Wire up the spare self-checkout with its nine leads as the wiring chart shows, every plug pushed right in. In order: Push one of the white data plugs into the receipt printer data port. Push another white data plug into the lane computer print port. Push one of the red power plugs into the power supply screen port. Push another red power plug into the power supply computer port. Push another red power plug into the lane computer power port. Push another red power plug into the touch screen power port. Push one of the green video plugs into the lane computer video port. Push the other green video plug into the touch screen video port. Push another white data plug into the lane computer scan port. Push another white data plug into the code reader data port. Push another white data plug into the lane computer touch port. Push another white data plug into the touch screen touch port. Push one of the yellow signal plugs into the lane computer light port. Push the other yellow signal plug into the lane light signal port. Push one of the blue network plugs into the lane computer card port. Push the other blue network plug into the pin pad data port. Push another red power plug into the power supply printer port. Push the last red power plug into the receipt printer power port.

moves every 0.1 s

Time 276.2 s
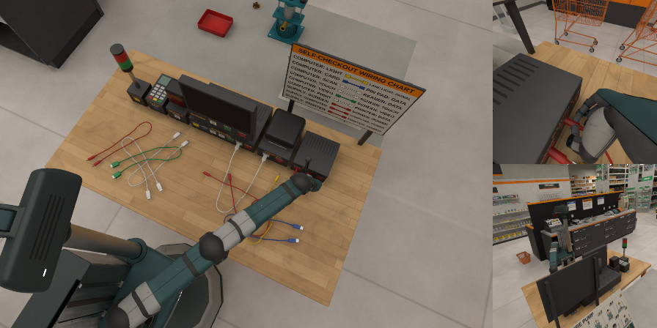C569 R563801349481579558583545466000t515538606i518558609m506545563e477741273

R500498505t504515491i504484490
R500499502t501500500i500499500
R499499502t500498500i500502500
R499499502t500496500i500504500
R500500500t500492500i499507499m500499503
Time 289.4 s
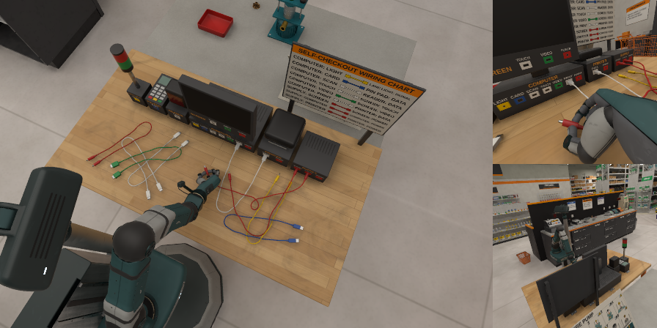C569 R462802357474562574595504530000t518534607i519555608m506544564e433693273

R517474503497509512500t501508496i502492496m500501498
R520479504496510514500i501492496
R522483504495511514500
R523484503495511514500t501510495i500491495
R522486503496512513500
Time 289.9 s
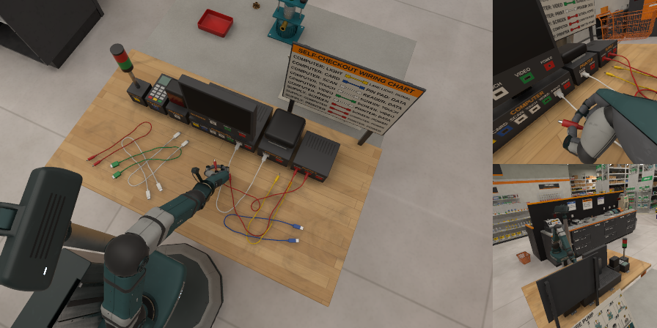C569 R472792359473560575595529511001t518534607i519555608m506545562e432687265

R522489503496512513500t501511494i502490495
R523494503495512513500t501513492i502488493
R523499503495513513500t501512494i501489494
R522504504496513513500t502513493i499488493
R522507504496513512500t502515491i499487491
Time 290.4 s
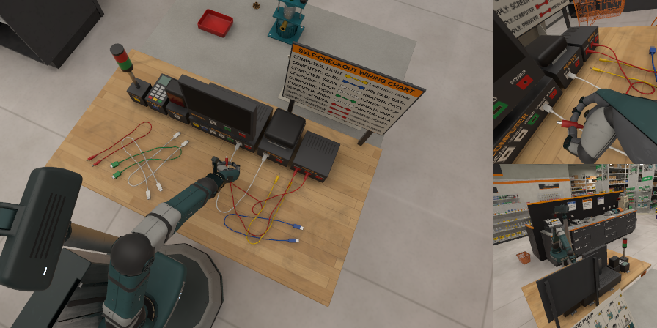C569 R483791361476560576585551487001t517534607i521555608m506545562e435688265

R522510503495513512500t503513492i499488492
R523510504495513511500t502515491i502487492
R522511508496512510500t502516491i503486491
R521511512497510508500t502518490i503484490
R518512517498506505500
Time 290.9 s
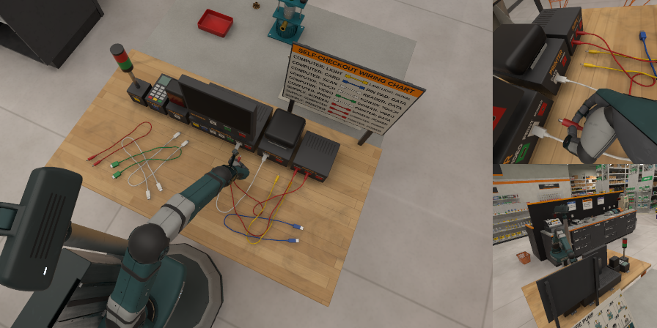C569 R494797366480562576570563467000t518534607i519555608m506545562e441696272

R515511520
R511510519
R508507515500500500500
R504504507
R502501502t501513492i502488492
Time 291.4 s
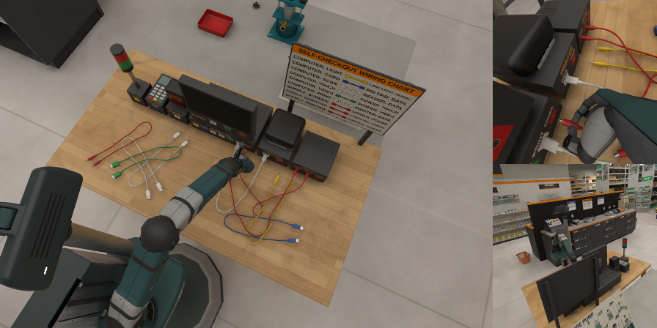C569 R498801373480562576569564466000t518534607i519555608m506545562e445704278

Rt501509495i501491495m500501500
Rt501508496i501492496
hold
hold
R501499501498500501500t501510495i502491495
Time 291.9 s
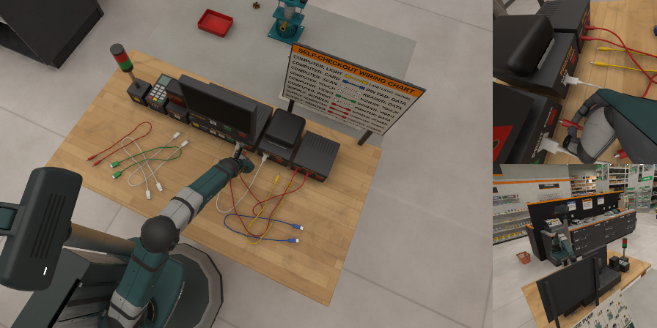C569 R498801373480562576569564466001t518534607i519555608m506546562e445704278

R502499502496499502500i502491494
R503499504494499503500i502490494
R503499505494499503500
R503499504494499503500t501511494
R502499503495499502500
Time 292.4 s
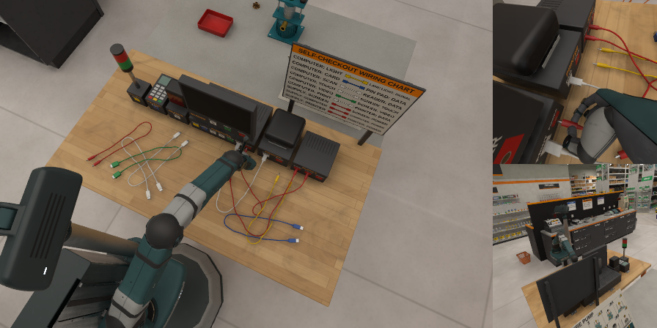C569 R500800375476568569567564461001t518534607i521555608m506546562e447708281

R502499502
R501500502
R501501502500500500500
hold
R500501501
